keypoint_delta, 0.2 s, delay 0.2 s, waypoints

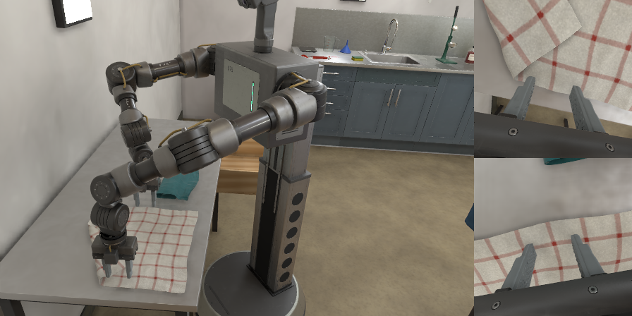R -296 787 1063, 0 100 0, 100 0 0, 49. L -296 787 725, 0 100 1, 100 0 0, 49. Base. Camera 1631, 3 48 88, 100 -5 0

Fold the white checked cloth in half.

R501531500499500500499500499 L502531499499501499499500500
